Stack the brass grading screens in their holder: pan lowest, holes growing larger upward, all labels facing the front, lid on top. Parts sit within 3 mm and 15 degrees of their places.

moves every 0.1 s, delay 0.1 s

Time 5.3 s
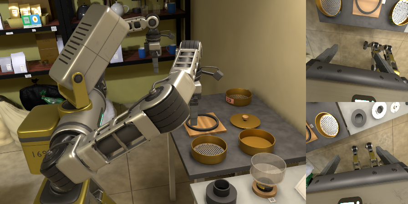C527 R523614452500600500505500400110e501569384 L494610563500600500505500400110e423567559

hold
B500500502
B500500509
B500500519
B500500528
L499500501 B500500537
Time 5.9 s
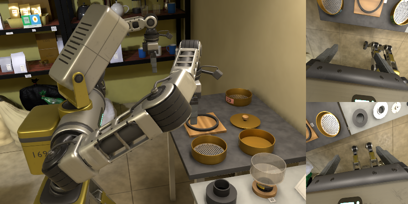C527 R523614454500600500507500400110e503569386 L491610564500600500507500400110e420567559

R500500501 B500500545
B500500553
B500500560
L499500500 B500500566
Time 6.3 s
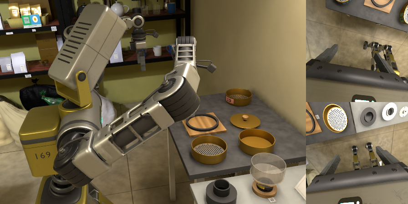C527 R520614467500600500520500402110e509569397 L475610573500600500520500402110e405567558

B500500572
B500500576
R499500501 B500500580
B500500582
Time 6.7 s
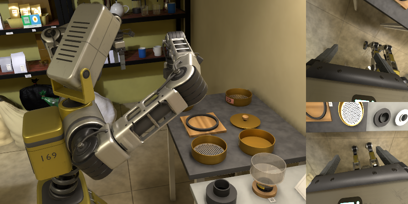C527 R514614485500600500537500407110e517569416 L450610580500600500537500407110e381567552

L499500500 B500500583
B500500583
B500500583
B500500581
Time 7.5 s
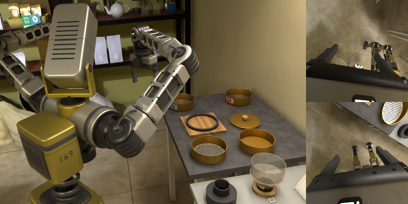C527 R482614524500600500578500437110e518569463 L379610576500600500578500437110e335567520

R501500500 B500500556
B500500549
B500500541
R501500499 B500500532
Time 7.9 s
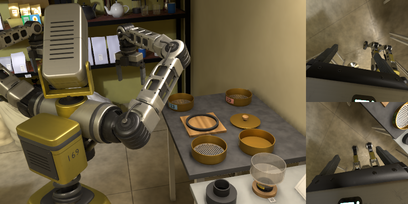C527 R467614533500600500587500451110e513569479 L358610567500600500587500451110e323567504

L501500501 B500500523
B500500514
L502500501 B501500505
L501500500 B507500500
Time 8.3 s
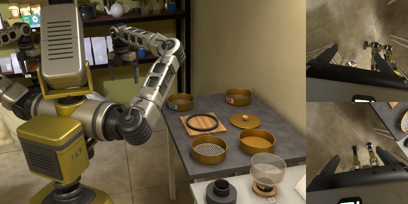C527 R460614536500600500591500458110e510569485 L349610562500600500591500458110e319567497

R501500500 B518500499
B530500500
B540500501
B549500501
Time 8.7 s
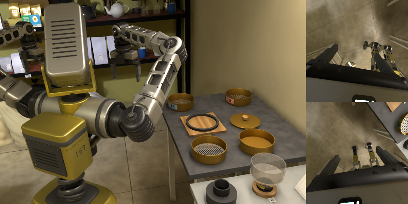C527 R463613541500600500591500458110e513569491 L352610568500600500591500458110e322567503

B556500501
B562500501
B566500501
B568500501
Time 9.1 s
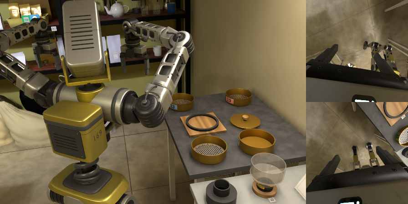C527 R473613563500600500591500458110e523569512 L361610588500600500591500458110e331567524

B568500501
B565500501
B561500501
B555500501
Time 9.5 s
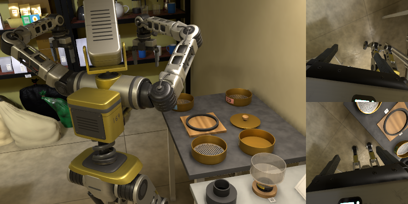C527 R485614589500600500591500458110e535569539 L373610615500600500591500459110e343567550

B548500501
B539500500
B529500500
B517500500
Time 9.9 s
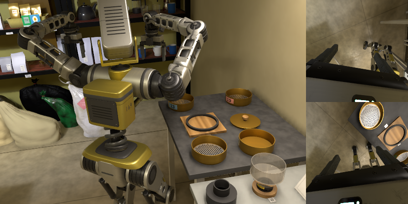C527 R493614608500600500591500458110e544569558 L381610634500600500591500459110e352567569

B507500500
B501500494
B499500485
B499500474
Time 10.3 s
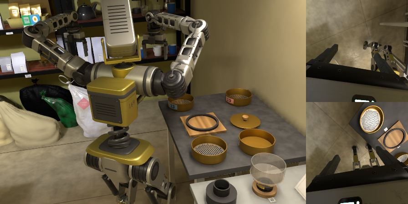C527 R495613612500600500591500458110e546569562 L384610638500600500591500458110e354567573

L501500501 B500500464
R501500500 B501500455
B501500446
L501500500 B501500439
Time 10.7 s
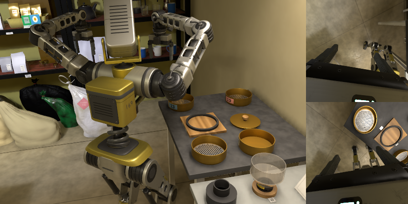C527 R504613608500600500586500449110e549569552 L396610645500600500586500449110e360567583

B500500432
L501500500 B500500427
L501500500 B500500423
R501500499 B500500420
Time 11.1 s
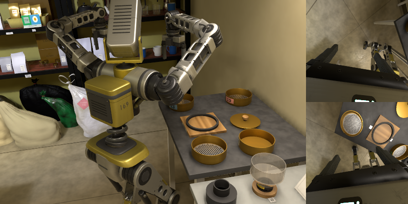C527 R521613597500600500575500433110e555569534 L422610654500600500575500434110e375567602

B500500418
B500500418
B500500419
B500500421
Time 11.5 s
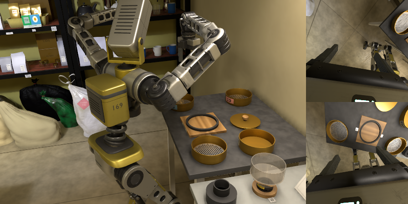C527 R538613579500600500556500417110e556570510 L456610659500600500557500418110e397566619

B500500425
B500500431
B500500437
R499500501 B500500445
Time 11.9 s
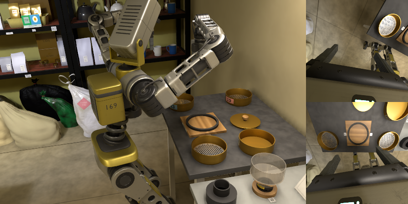C527 R550614560500600500537500407110e551570488 L487610656499600500537500407110e421566630

B500500453
L499500500 B500500462
B500500471
L499500501 B500500482
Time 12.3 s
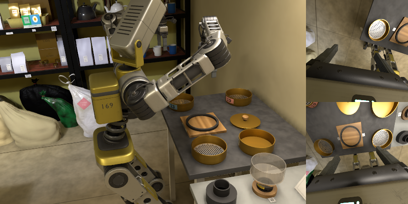C527 R555614546500600500523500403110e546570475 L507610650500600500523500403110e437566634

R500500501 B500500492
L499500501
hold
hold
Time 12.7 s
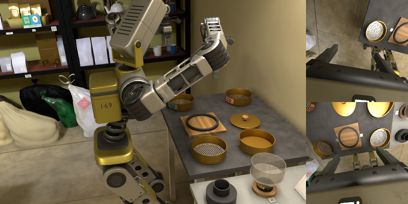C527 R556614543500600500520500402110e544570473 L511610649500600500520500402110e441567635

R500500500
hold
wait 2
L502504498500501501500
L506510494500503501500e506506506
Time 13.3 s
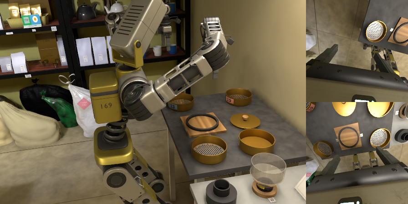C527 R555614543500600500520500402110e544570473 L511610649500600500520500402110e441567635

L511517490500505502500e510513511
L514523486500507502500e514519515
L515529482500508502500e516524517
L515532478500508501500e516530518
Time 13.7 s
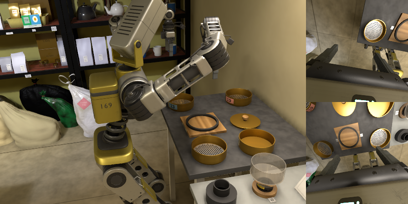C527 R555614543500600500520500402110e544570473 L515618644497600500512501401110e445571639

L514534477499508499500e515536518
L512535477499507497500e512542517
L509534478499504495500e506547515
L505531481498501493500e501549511
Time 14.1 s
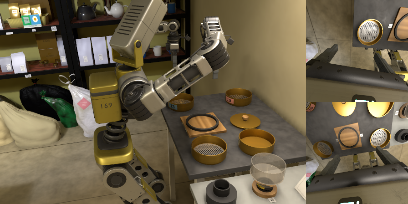C527 R555613543500600500520500402110e544569473 L521633634498600500501500400110e451586646

L502526485498498491500e494549507
L498522490499495490500e489547502
L494518495500492490500e483544499
L491514500501490490500e479537495
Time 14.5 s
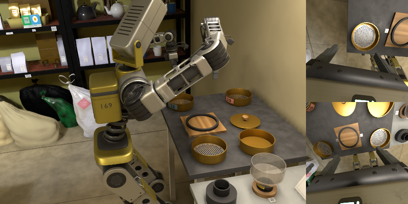C527 R555614543500600500520500402110e544570473 L521644628512599499505498400110e449606649

L489512505501488492500e477530493
L489508507502488493500e479524492
L489505508502490494500e480518492
L490503507502492495500e485513492
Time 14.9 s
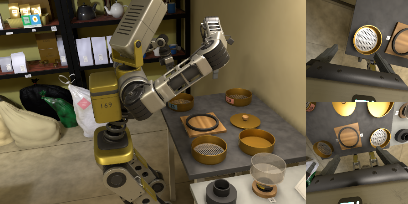C527 R555613543500600500520500402110e544569473 L517648630523597504522499402110e440620647

L493502505501494497500e489508495
L497500502501497499500
hold
hold
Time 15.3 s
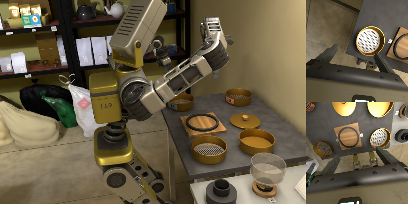C527 R555614543500600500520500402110e544570473 L514649632526596508529500404110e435624644

hold
R507511491500505498492
R514523480499510497482
R520533472499513496500
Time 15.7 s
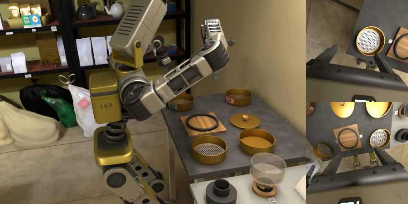C527 R557617541502600500515499401092e545570471 L514649632526596508529500404110e435623644

R522536469499514495489 L500500500
R522538468499515494500
R522538468499516495489e503510475
R522538468499516495500
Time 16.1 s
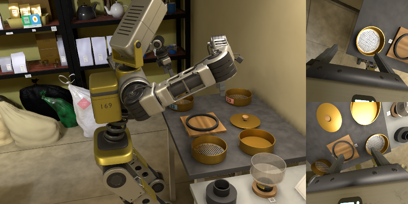C527 R566632528509600497494498400070e547575460 L514649632526596508529500404110e435623644

R523537467498516494490
R523538467498516494500
R523537468499515495489
R522537468499515495500
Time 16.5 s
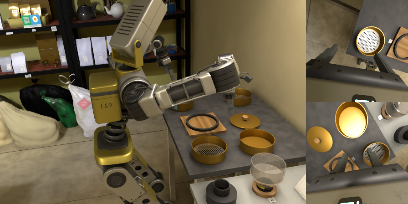C527 R576648514515598492470497405049e548580451 L514649632526596508529500404110e435623644

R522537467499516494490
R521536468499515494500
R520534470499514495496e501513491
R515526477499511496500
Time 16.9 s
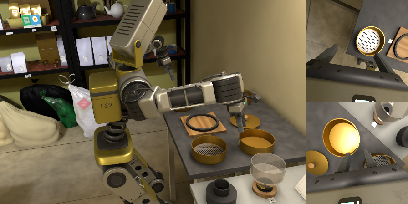C527 R585664500521597487450499414035e549588444 L514649632526596508529500404110e435623644

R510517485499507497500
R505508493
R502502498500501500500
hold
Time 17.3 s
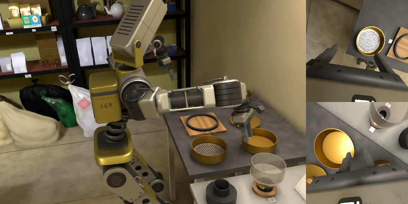C527 R589670495522596484442500418035e549591442 L514649632526596508529500404110e435623644

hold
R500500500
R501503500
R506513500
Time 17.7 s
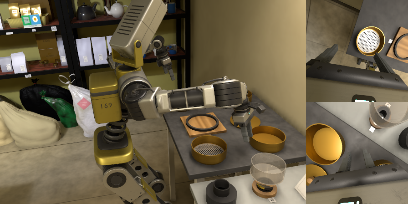C527 R589670495522596484442500419035e549591442 L514649632526596508529500404110e435623644

R511522500
R511528499
R509527498500500499500
R506523497
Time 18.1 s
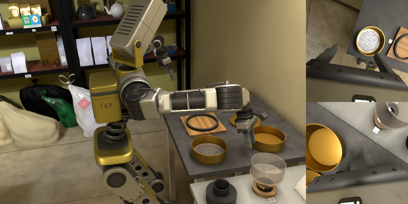C527 R593680494522596484442500419035e551596445 L514649632526596508529500404110e435623644

R505517497
R502510499
hold
hold
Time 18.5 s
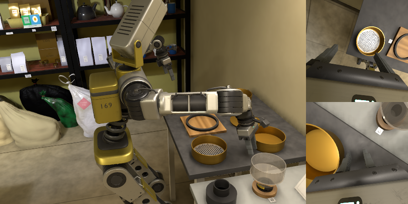C527 R595686494523596484442500419035e552600446 L514649632526596508529500404110e435623644

R500499500500500500465
hold
hold
hold
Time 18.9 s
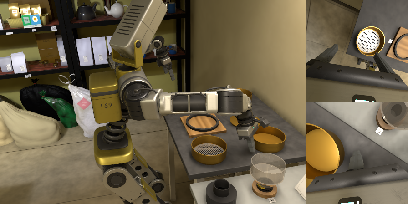C527 R595686494523596484442500419000e552600446 L514649632526596508529500404110e435623644

hold
hold
R500500500500500500535
hold
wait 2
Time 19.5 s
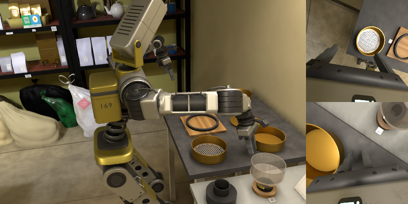C527 R595686494523596484442500419035e552600446 L514649632526596508529500404110e435623644

R499498500
R497488502
R495477504
R493470505
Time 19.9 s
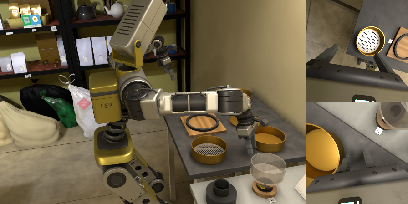C527 R594684494523596484442500419035e552599445 L514649632526596508529500404110e435623644

R492470505
R495476504
R497485502e498489501
R498493501
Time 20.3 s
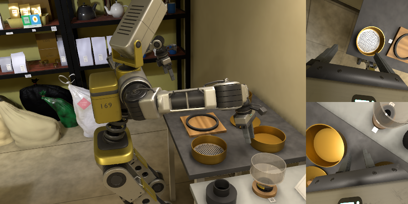C527 R591672496523596484442500419035e550593444 L514649632526596508529500404110e435623644

hold
R500500500
hold
hold
R502501501
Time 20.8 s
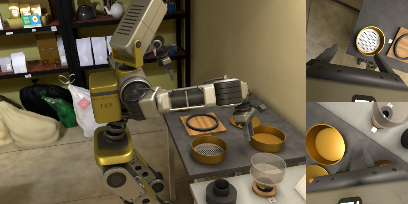C527 R591670496523596484442500419035e550591444 L514649632526596508529500404110e435623644

R512506503
R523511505
R530516506
R531519506
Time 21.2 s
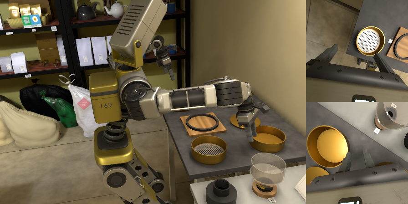C527 R596672497523596484442500419035e551593447 L514649632526596508529500404110e435623644

R523522503
R514523499
R508521497
R505516497
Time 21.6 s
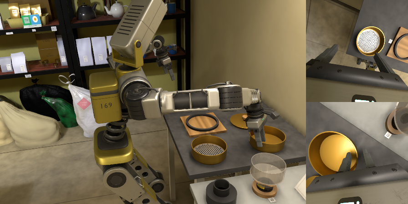C527 R606681498522596484442500419035e554601454 L514649632526596508529500404110e435623644

R502509499
R500503500
hold
R500500499500500500465
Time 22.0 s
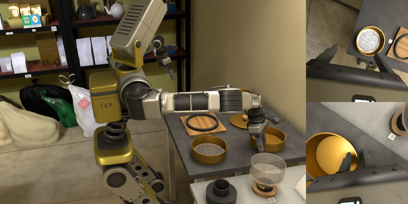C527 R607686498523596484442500419035e554603455 L514649632526596508529500404110e435623644

hold
R500500500
hold
hold
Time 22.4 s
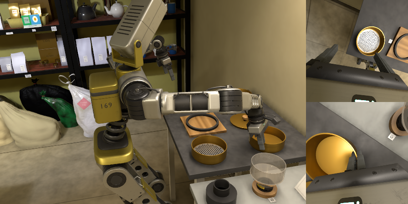C527 R607686498523596484442500419004e554603454 L514649632526596508529500404110e435623644

hold
R494489505500499500500
R486478512500497500500
R476477522501493499500
R465485528501489500500
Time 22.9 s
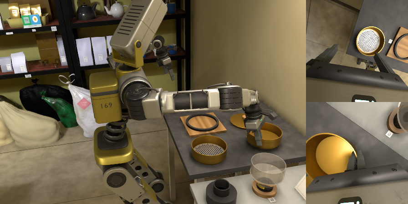C527 R603680501523596484444499417004e554601454 L514649632526596508529500404110e435623644

R460492532501488500500
R460493532500488499500e500489512
R460494532500488500500e500489515
R459494532501488500500e500491517
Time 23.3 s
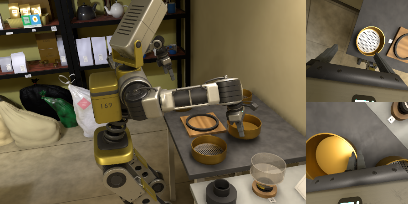C527 R586677514526596488460499408004e554596457 L514649632526596508529500404110e435623644

R459494533501488500500e500493518
R459494533501488500500e500494521
R460494533501488500500e499494525
R460494532501488500500
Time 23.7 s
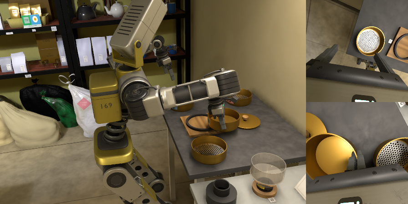C527 R569675528527596493477499403004e554592465 L514649632526596508529500404110e435623644

R461496531501488500500
R465498528501489500500
R475504520501493500500
R486508511501497500500
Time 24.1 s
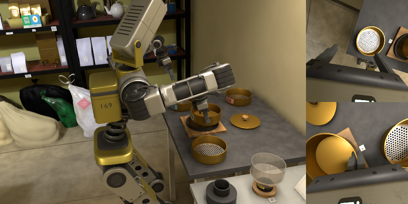C527 R553674540528596497493499400004e553591477 L514649632526596508529500404110e435623644

R494507504
hold
hold
hold
R501504500502501500500
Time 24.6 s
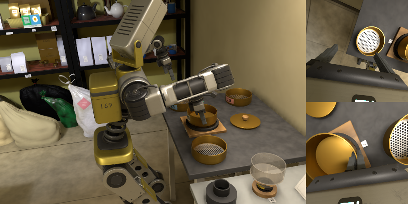C527 R551677542528596498494499400004e552593480 L514649632526596508529500404110e435623644

R501510500
R500512499
R500510500
R500505500
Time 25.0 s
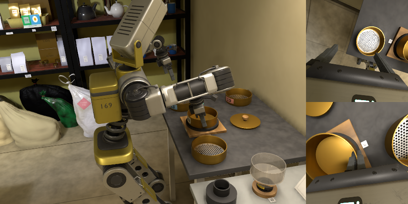C527 R551681542528596498493500400004e553595480 L514649632526596508529500404110e435623644

hold
hold
R500502500500500500522
hold
hold
